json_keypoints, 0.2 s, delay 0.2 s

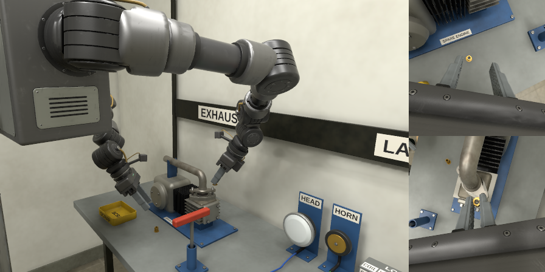R 546 -106 192, -18 50 -85, 94 34 0, 11. L 360 43 118, 43 -37 -82, -66 -75 0, 47. Camera -176 -733 561, 71 67 -22, 69 -72 1
{"right": {"points": [567.7, -165.0, 293.9, 531.7, -110.8, 191.9, 561.1, -100.2, 191.9]}, "left": {"points": [307.9, 88.0, 216.3, 337.5, 17.7, 117.8, 381.7, 68.3, 117.9]}}

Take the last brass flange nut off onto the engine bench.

{"right": {"points": [531.2, -240.2, 260.8, 513.4, -178.6, 158.9, 533.3, -175.9, 159.0]}, "left": {"points": [357.1, 89.0, 298.5, 360.4, 12.2, 199.8, 421.3, 47.4, 199.6]}}
